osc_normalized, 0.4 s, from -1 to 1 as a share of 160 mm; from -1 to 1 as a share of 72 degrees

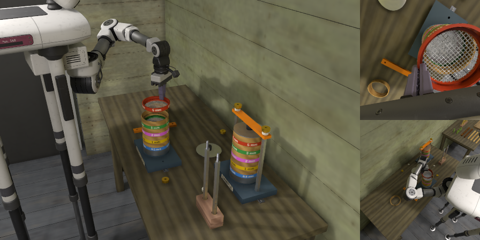R 550 -103 1036, 0 1 -100, -85 -52 -1, 2. Base. Camera -88 -1309 1673, 45 75 -49, 85 -52 0

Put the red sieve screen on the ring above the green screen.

[-0.039, -0.019, -0.138, -0.003, -0.004, -0.012, 1.00, 0.000, 0.000, 0.000]
